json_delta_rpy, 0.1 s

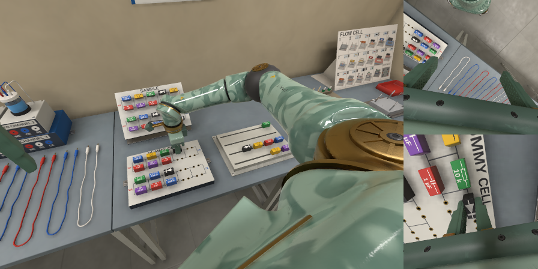R 491 -297 41, 0 0 -100, 90 -43 0, 16. L 341 76 414, 0 0 -100, 0 100 0, 110. Base. Head -44 46. Camera 95 -56 596, 50 -48 -72, -69 -72 0

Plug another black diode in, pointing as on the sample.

{"right": {"grip": 0.00}}
